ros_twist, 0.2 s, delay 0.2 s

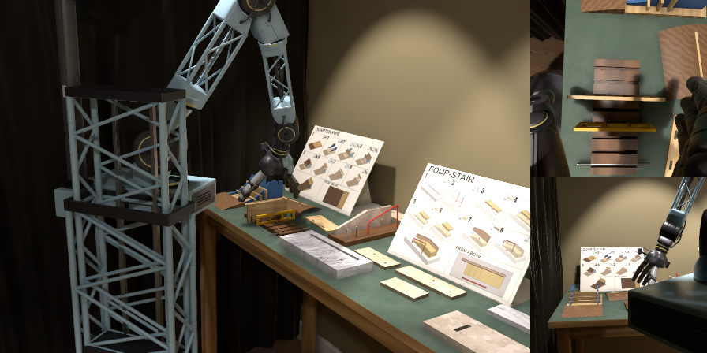R 467 -171 954, 29 33 -90, 79 -62 2, 152, tips 0 -101 171, 30 98 174, 0 99 173, -30 99 173. Camera -1328 -897 1505, 90 37 -25, 38 -92 1

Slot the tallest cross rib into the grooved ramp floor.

twist: {linear: {x: 0.000, y: 0.002, z: -0.060}, angular: {x: 0.00, y: 0.00, z: 0.00}}
gripper: {position: 0.152}
thumb: {thumb_x: 0.000, thumb_y: 0.000, thumb_z: 0.000}
index: {index_x: 0.000, index_y: 0.000, index_z: 0.000}
middle: {middle_x: 0.000, middle_y: 0.000, middle_z: 0.000}
ring: {ring_x: 0.000, ring_y: 0.000, ring_z: 0.000}
